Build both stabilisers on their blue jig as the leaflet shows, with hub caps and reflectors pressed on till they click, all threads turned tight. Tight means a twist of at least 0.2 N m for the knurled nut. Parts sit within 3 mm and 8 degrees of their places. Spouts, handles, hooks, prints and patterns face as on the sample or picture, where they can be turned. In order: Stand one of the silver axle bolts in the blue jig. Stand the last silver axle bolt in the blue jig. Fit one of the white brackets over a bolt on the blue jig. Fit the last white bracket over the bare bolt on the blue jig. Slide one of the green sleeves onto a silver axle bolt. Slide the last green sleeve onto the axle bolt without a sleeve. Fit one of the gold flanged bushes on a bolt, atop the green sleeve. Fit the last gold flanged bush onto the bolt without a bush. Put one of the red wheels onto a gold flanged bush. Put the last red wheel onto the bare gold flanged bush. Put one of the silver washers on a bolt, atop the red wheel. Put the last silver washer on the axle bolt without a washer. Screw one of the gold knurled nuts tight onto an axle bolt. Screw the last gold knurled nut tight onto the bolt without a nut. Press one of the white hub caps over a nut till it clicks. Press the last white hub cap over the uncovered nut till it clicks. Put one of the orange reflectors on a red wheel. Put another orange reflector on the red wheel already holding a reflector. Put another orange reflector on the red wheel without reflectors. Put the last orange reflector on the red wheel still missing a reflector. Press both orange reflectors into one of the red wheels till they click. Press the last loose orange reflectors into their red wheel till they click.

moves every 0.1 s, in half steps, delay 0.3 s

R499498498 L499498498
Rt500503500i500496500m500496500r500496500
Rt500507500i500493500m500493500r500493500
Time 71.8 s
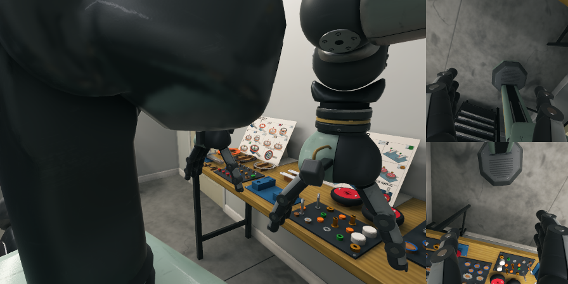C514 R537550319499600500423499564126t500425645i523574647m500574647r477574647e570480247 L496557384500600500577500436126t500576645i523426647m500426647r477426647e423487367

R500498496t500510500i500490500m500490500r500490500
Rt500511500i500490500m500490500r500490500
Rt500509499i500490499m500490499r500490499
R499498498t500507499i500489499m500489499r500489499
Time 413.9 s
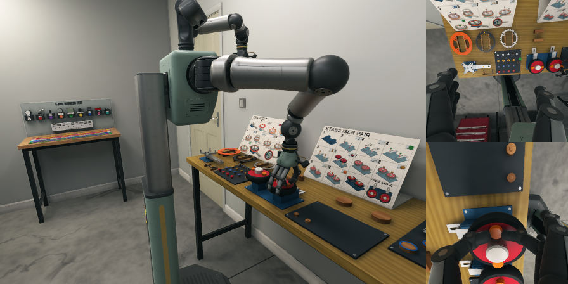C514 R572601465499600500413499450015t500481629i523579645m500514631r477578645e570495400 L539491586499600500535500406126t500576645i523426647m500426647r477426647e467420607

Rt500495500i500512493m500506500r500514492
Rt500495500i500513492m500508500
Ri500513492m500506500r500513492
Ri500511492r500513491
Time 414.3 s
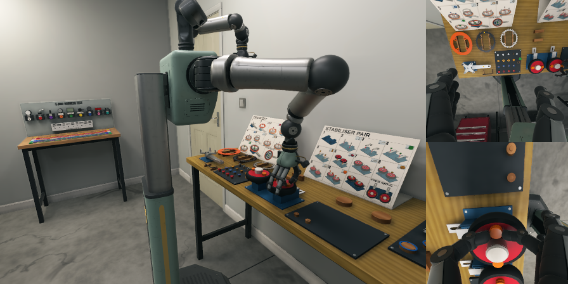C514 R572601465499600500413499450018t500480629i523581644m500515631r477579645e570495400 L539491586499600500535500406126t500576645i523426647m500426647r477426647e467420607

R498498500i500510492r500511492
R498488500
R498472500
R498466498500500498500
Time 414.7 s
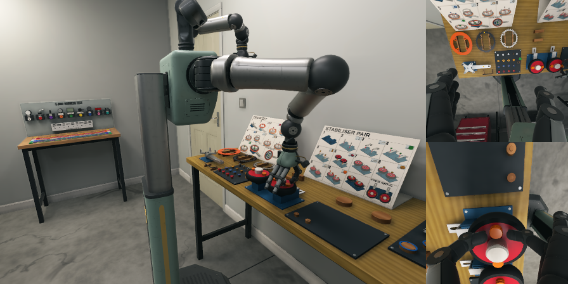C514 R572601465499600500413499450029t500476629i523596635m500523631r477595636e570495400 L539491586499600500535500406126t500576645i523426647m500426647r477426647e467420607

R498468498i500501499r500502498e500478500
R496478501e502484502
R498488500
R498494500
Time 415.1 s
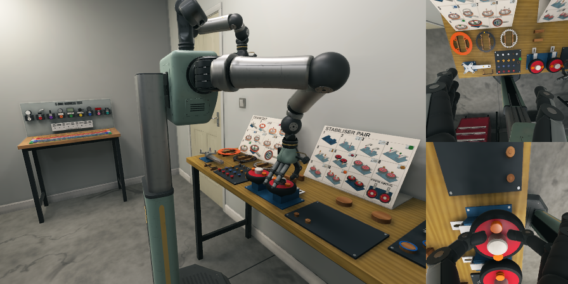C514 R572597465500600500413500450030t500475629i523602630m500523631r477601631e569493399 L539491586499600500535500406126t500576645i523426647m500426647r477426647e467420607

hold
hold
hold
Rt500497503i500498502m500503503r500500499
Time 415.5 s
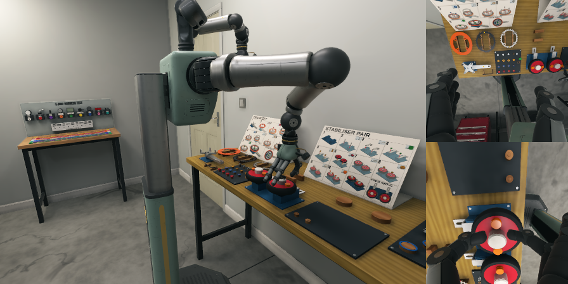C514 R572594465500600500413500450030t500475629i523602629m500523631r477601631e569490398 L539491586499600500535500406126t500576645i523426647m500426647r477426647e467420607

Rt500486512i500490507m500516512r500493505
Rt500467518i500480514m500535517r500487510
Rt500456513i500476515m500544512r500482511
Rt500463506i500480511m500532505r500486508
Rt500476499
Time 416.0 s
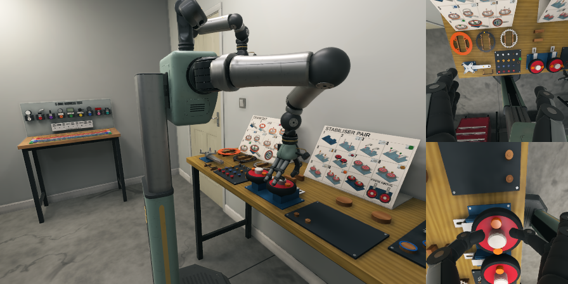C514 R572594465500600500413500450046t500468636i523597633m500532639r477595636e569490398 L539491586499600500535500406126t500576645i523426647m500426647r477426647e467420607

Rm500508498r500492502
hold
Rm500501499r500496501
R496492503500502500500t500503499i500495500m500496500r500495500
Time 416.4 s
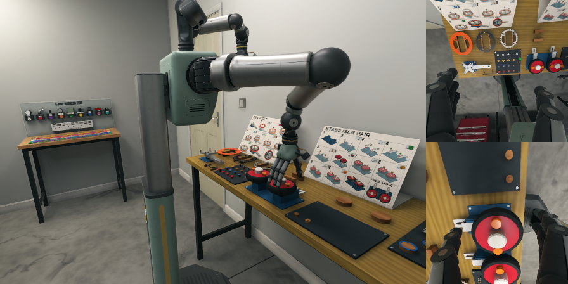C514 R572594465500600500413500450126t500427646i523575646m500570648r477579645e569490398 L539491586499600500535500406126t500576645i523426647m500426647r477426647e467420607

R495482505500506500500t500507499i500492500m500492500r500493500
R490482514500516500500t500510499i500490500m500490500r500490500
R485492522500528500500t500510500i500490500m500490500r500490500
R482498529500534500500t500509500i500489500m500490500r500489500
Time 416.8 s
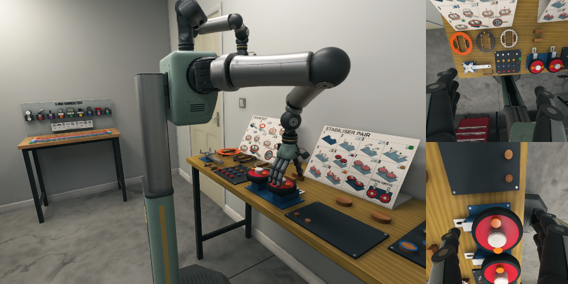C514 R572593465500600500413500451125t500427646i523571647m500570647r477571647e569490399 L539491586499600500535500406126t500576645i523426647m500426647r477426647e467420607

R480498533500536500500t500508500i500489500m500489500r500489500
R480498533500536500500t500506500i500489500m500489500r500489500
R480498531500536500500t500506500i500489500m500489500r500489500
R480496531500536500500t500507500i500489500m500489500r500488500
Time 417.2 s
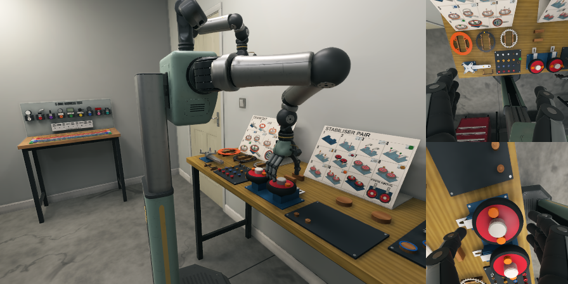C514 R569591470500600500404500471102t500438646i523558647m500558647r477559647e572490402 L539490586499600500535500406126t500576645i523426647m500426647r477426647e467420607

R480498531500536500500t500508500i500489500m500488500r500488500
R480498531500536500500t500509499i500489500m500489500r500488500e518492544
R480498531500536500500t500510499i500496500m500495500r500495500e519480550
R482498531500536500500t500510500i500495500m500496500r500495500e515484548
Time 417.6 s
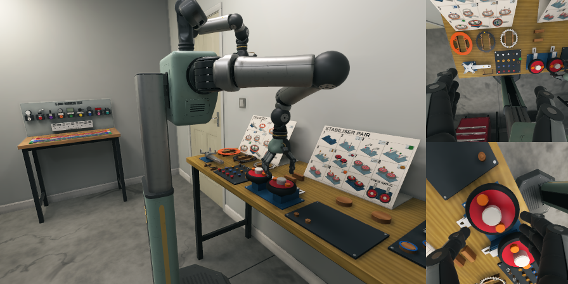C514 R565591477500600500400500498082t500445646i523545647m500545647r477545647e576491410 L539491586499600500535500406126t500576645i523426647m500426647r477426647e467420607

R480498531500538500500t500510500i500496500e514498544
R480496531500536500500t500510500e512504539 Le504500501
R482498531500536500500t500501500m500497500r500497500e510504539 Le504502501
R480500529500536502500t500500499m500499500r500499500e508498543
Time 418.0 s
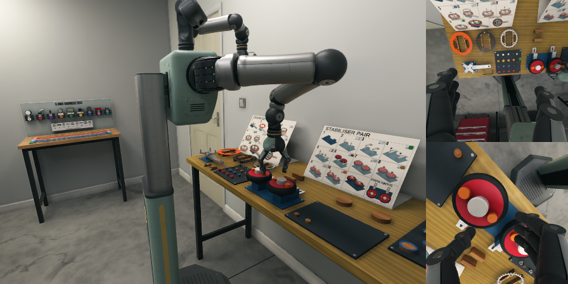C514 R562591484501600500402501522066t500453645i523539647m500537647r477538647e579489420 L539491586499600500535500406126t500576645i523426647m500426647r477426647e467420607

R480496531500536500500t500502500e509484549
R480496531500536500500i500499500m500499500r500499500e507486550
R480498531500536500500t500501500i500500499m500500499r500501500e506494544
R480500531500538500500t500503500m500501500
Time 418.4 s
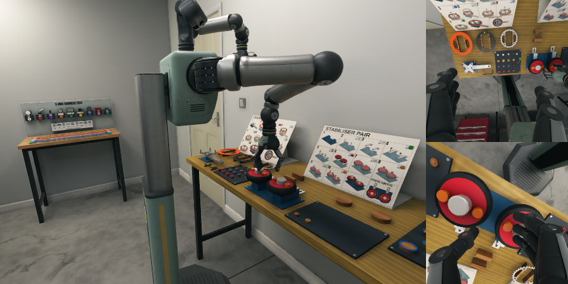C514 R557591492500600500414501551058t500459645i523535647m500535647r477535647e582489429 L539491586499600500535500406126t500576645i523426647m500426647r477426647e467421607

R482498531500536500500m500501500
R482498529500536500500
R482498527500534500500e501494538
R485504520502526500500e499488535
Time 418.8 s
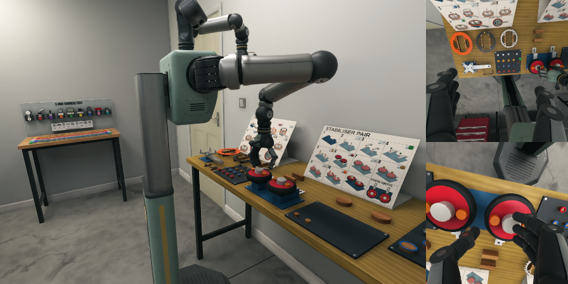C514 R553590499500600499431501573056t500462645i523535646m500535646r477535647e583487439 L539491586499600500535500406126t500576645i523426647m500426647r477426647e467420607

R492510513500516500500e499494524
R495508505500508500500e500500512
R498504500e500502502
hold
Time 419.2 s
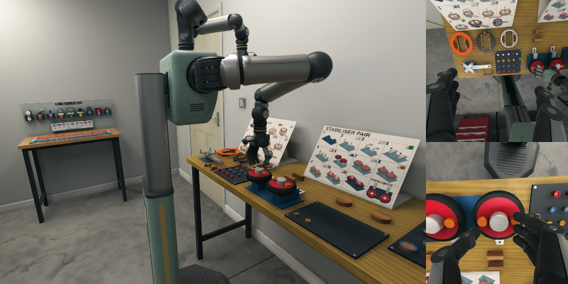C514 R550591504500600499449501586054t500463645i523535646m500535647r477535647e583486448 L539491587499600500535500406126t500576645i523426647m500426647r477426647e467420607

R498500498
hold
hold
R498510500500498500500
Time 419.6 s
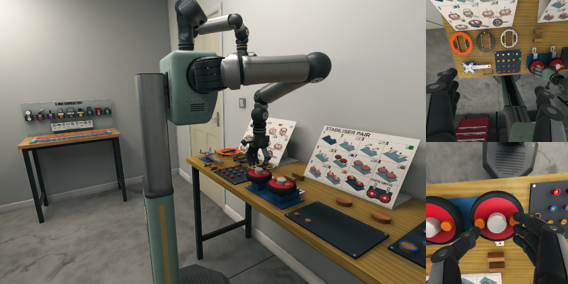C514 R550592505500600499451501587054t500463645i523535646m500535647r477535647e583487450 L539491586500600500535500406126t500576645i523426647m500426647r477426647e467420607

R498520500500494500500
R498520498
R498516498
R498518498
R498522498
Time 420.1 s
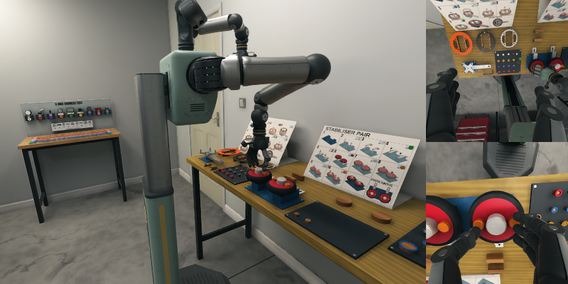C514 R550595505500600499449501586054t500463645i523535646m500535647r477535647e583488450 L539491586500600500535500406126t500576645i523426647m500426647r477426647e467420607

R500530498
R499536496
Rt500504501
R501534496t500505501m500501503
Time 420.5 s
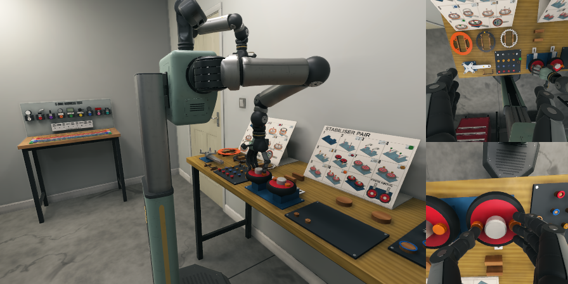C514 R550597505501600499448501586055t500461645i523535646m500534645r477535647e583490451 L538490586500600500535500406126t500576645i523426647m500426647r477426647e467420607

Rm500500503
Rt500506501
R501532494t500507501m500501504
R501522494
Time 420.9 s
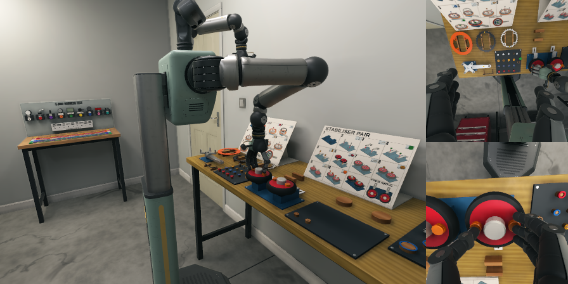C514 R550597506501600499448502586056t500460644i523535646m500534644r477535647e583491452 L538491586500600500535500406126t500576645i523426647m500426647r477426647e468420607

R501512494t500508501m500501505
R499506496502502502500m500502505
R499500496502504500500
R498490498t500506500e500490502
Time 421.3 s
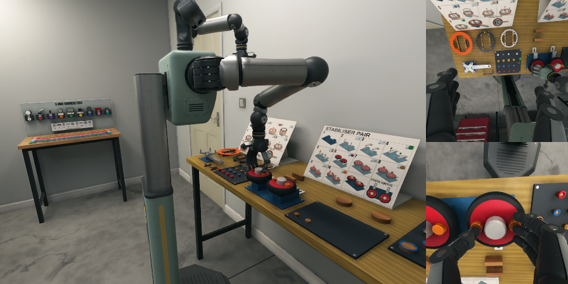C514 R550597505501600499448502586055t500462645i523535646m500534645r477535647e583490451 L538491587500600500535500406126t500576645i523426647m500426647r477426647e468420607

R498480498t500504500m500502501e499480504
R496478499500502500500t500498500m500500499
R496482499t500496500m500499498
R498490498m500498498
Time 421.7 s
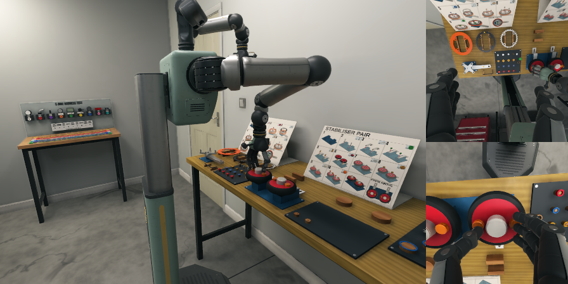C514 R550595505500600500450501586051t500467645i523535646m500536650r477535647e583489450 L539490586499600500535500406126t500576645i523426647m500426647r477426647e467420607

Rm500499498
hold
hold
hold
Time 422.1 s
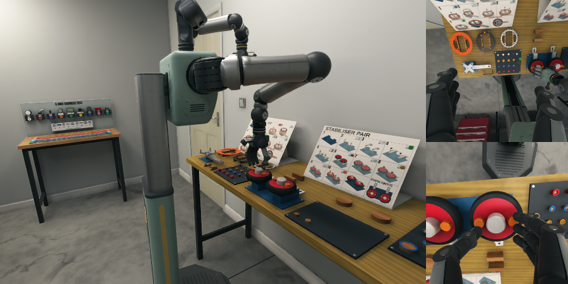C514 R550592505500600500450501587052t500465645i523535646m500535648r477535647e583486450 L539490586500600500535500406126t500576645i523426647m500426647r477426647e467420607

hold
hold
R497500496
hold
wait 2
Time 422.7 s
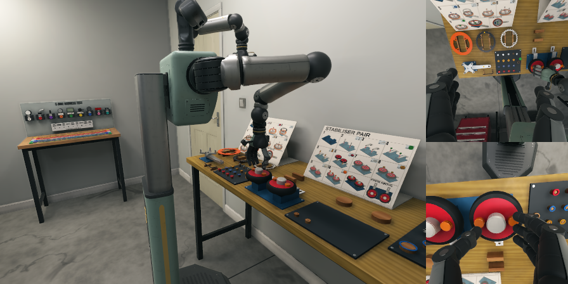C514 R550592505500600500450501587053t500464645i523535646m500535647r477535647e583486450 L539490586499600500535500406126t500576645i523426647m500426647r477426647e467420607

R503490492
R509482479
R524486454
R537496430500502500500
R544500415
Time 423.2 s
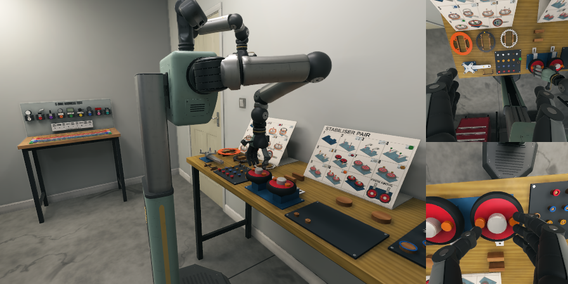C514 R550591504500600499450501587053t500464645i523535646m500535647r477535647e583486449 L539491587499600500535500406126t500576645i523426647m500426647r477426647e467420607

R548500410e479494392
R546500415500502500500e473488397
R540502426
R527508450
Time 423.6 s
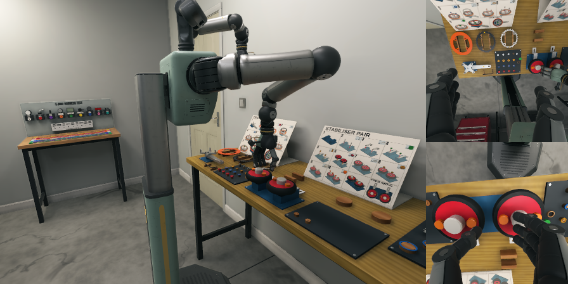C514 R558590491500600499451501587053t500464645i523535646m500535647r477535647e582484431 L539491587500600500535500406126t500576645i523426647m500426647r477426647e467420607

R514512470
R504508487
R501504496
hold
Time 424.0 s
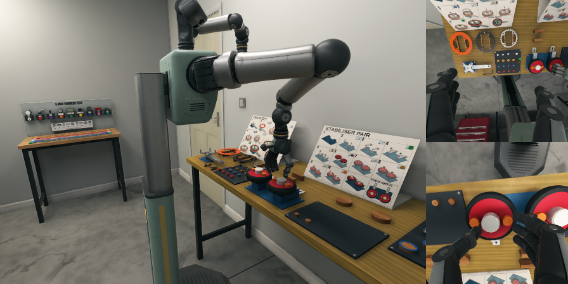C514 R567591475500600500452500588053t500464645i523535646m500535647r477535647e576484412 L539490586499600500535500406126t500576645i523426647m500426647r477426647e467420608

hold
hold
hold
hold
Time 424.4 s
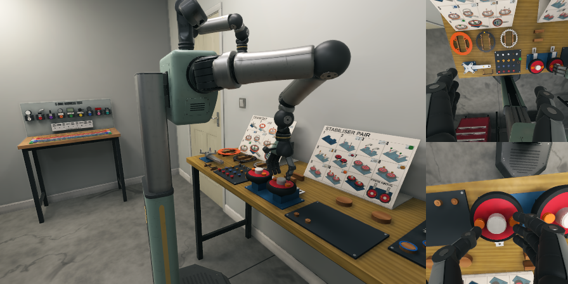C514 R568592473500600499452501588053t500464645i523535646m500535647r477535647e575484410 L539491586499600500535500406126t500576645i523426647m500426647r477426647e467420607

R498498502
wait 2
R498498500500502500500
hold
R498500498
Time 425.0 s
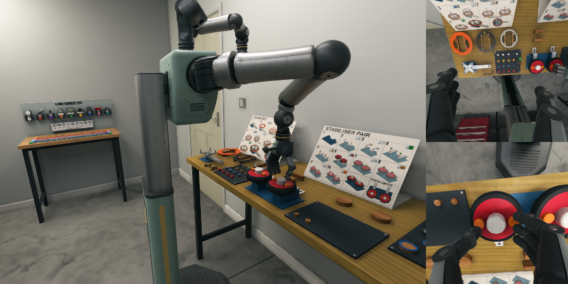C514 R568592473500600499452501588053t500464645i523535646m500535647r477535647e575484410 L539491586499600500535500406126t500576645i523426647m500426647r477426647e467420607

R498510498500498500500
R498518500500496498500
R498520500
R498518498
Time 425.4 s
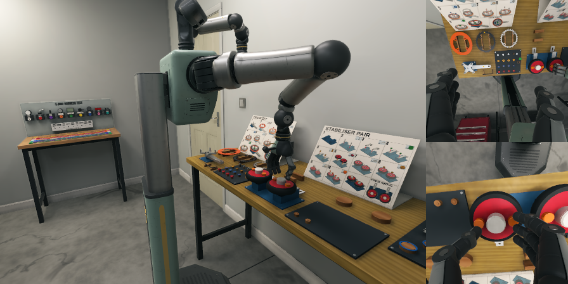C514 R568592473500600499453501588053t500464645i523535646m500535647r477535647e575484410 L539491586499600500535500406126t500576645i523426647m500426647r477426647e467420607

R498518498
R498522500
R498528498
R500534498t500501500
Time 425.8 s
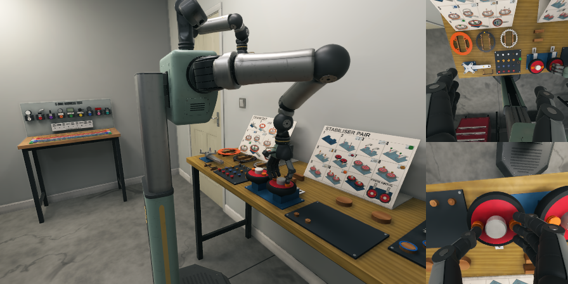C514 R568596473501600499451501587053t500464645i523535646m500535646r477535647e576487411 L539491586499600500535500406126t500576645i523426647m500426647r477426647e467420607

R499534496t500501500
hold
Rt500503500m500501503
Rt500503501m500503504
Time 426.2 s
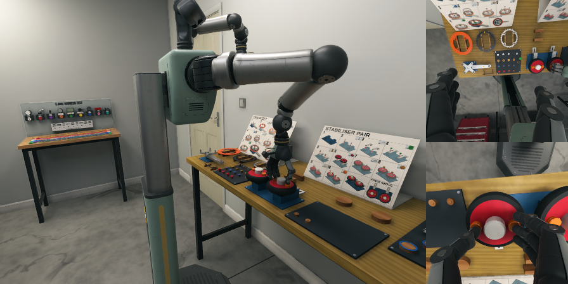C514 R568597474502600499451502587054t500462645i523535646m500534645r477535647e576488412 L538490586500600500535500406126t500576645i523426647m500426647r477426647e467420608

Rt500504501
Rm500503505
R501522494
R501512494t500505502
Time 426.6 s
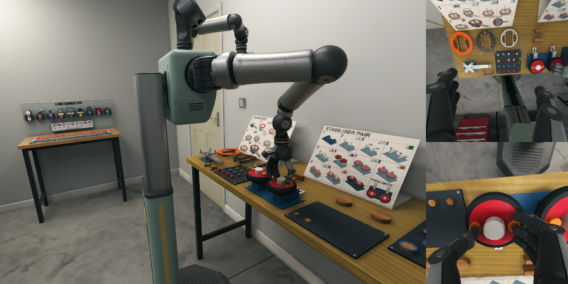C514 R567597474502600498451502587054t500461644i523535646m500533644r477535647e577488412 L538491587500600500535500406126t500576645i523426647m500426647r477426647e468420607

R499506496m500504504
R499500496t500504501
R498490498
R498480498m500503501
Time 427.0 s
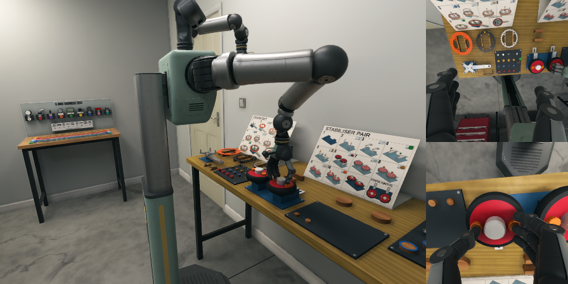C514 R568597474501600499451501587053t500463645i523535646m500534646r477535647e576488411 L538491587500600500535500406126t500576645i523426647m500426647r477426647e468420607

R496476501t500499500m500501500e501478504
R496480501t500497499m500498498e500480502
Re500494502
Rm500498498
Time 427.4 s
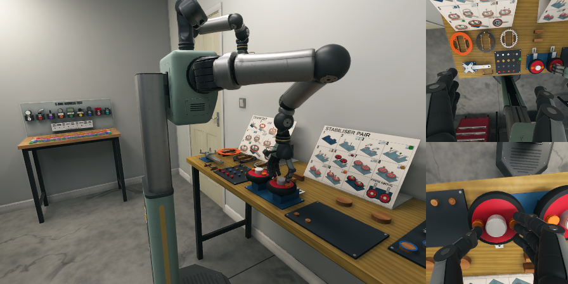C514 R568594473501600499451501587053t500466646i523535646m500537649r477535647e576486410 L539491586499600500535500406126t500576645i523426647m500426647r477426647e467420607

hold
hold
hold
hold
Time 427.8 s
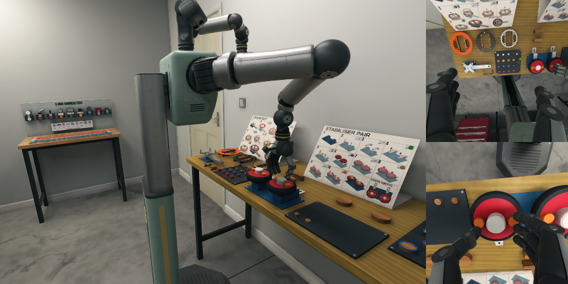C514 R568592473501600499451501587054t500464645i523535646m500535647r477535647e576484410 L539490586500600500535500406126t500576645i523426647m500426647r477426647e467420607

R499482496t500496500i500504501m500504500r500503500
R507468489t500493500i500507501m500507500r500507500
R525466466t500490500i500510500m500510500r500510500
R544474443t500488500i500511500m500511500r500511500
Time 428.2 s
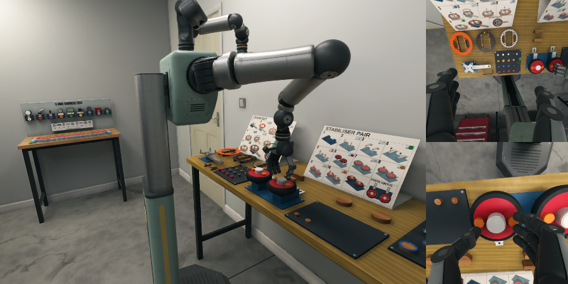C514 R568592473501600499451501587054t500463645i523535646m500535647r477535647e576484410 L539490586499600500535500406126t500576645i523426647m500426647r477426647e467420607

R559480431502500502500t500487500i500512500m500512500r500512500
R562484426t500487500i500512500m500512500r500512500
R561486429t500489500i500510500m500511500r500511500e463498453
R555486436e468496462
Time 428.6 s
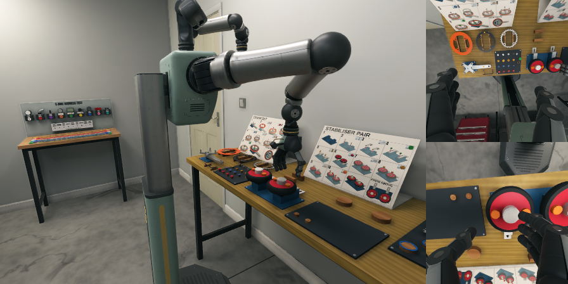C514 R575585464500600499451501587074t500453645i523546647m500546647r477546647e570481401 L539490586500600500535500406126t500576645i523426647m500426647r477426647e467420607

R540488452e478500475
R524490470e488500486
R512494486
R503498493
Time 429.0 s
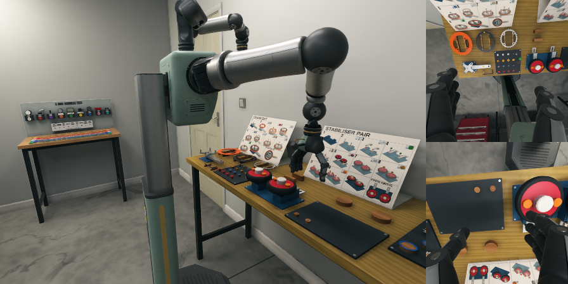C514 R588582449500600500451499587097t500442645i523557647m500557647r477557647e561481389 L539491586499600500535500406126t500576645i523426647m500426647r477426647e467420607

R500498498500498500500t500499500
hold
hold
hold
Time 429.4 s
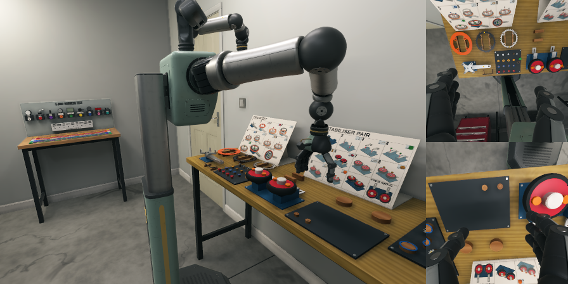C514 R591582446500600500451500587099t500441645i523557647m500558647r477558647e559481386 L539490586499600500535500406126t500576645i523426647m500426647r477426647e467421607

hold
hold
hold
hold
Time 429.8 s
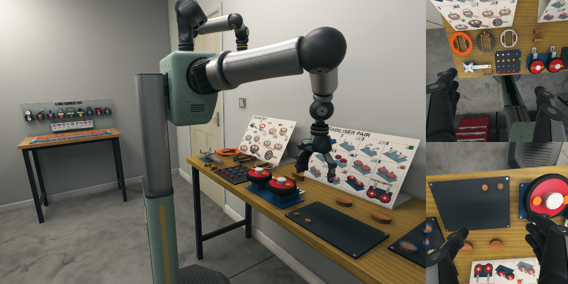C514 R591581446499600500450500587100t500441645i523557647m500558647r477558647e559481386 L539490586499600500535500406126t500576645i523426647m500426647r477426647e467421607

hold
hold
hold
hold
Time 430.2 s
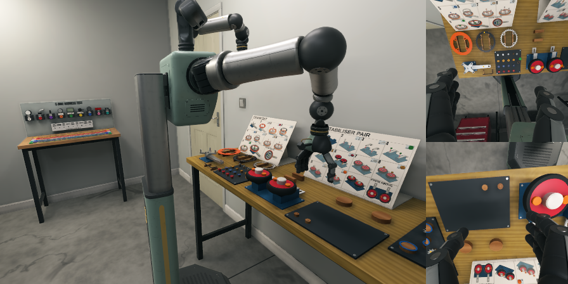C514 R591581446499600500450500587100t500441645i523557647m500558647r477558647e559481386 L539490586499600500535500406126t500576645i523426647m500426647r477426647e467421607

done
